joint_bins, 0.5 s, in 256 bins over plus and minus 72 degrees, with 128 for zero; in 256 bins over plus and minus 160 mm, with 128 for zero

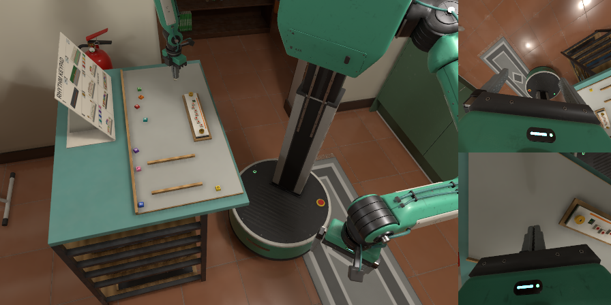R joints -6 95 -91 100 -55 -10 -23, 43 -649 83, 1 0 -100, 22 98 0, 2. L joints 56 41 -61 93 66 -95 44, 630 245 303, 0 1 -100, 0 -100 -1, 110. Torso joints 889. Base. Camera 1039 115 1063, -57 -26 -78, -48 87 6

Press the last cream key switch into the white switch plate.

97 126 165 146 198 114 49 0 128 128 128 128 128 128 128 255 128 128 128 128
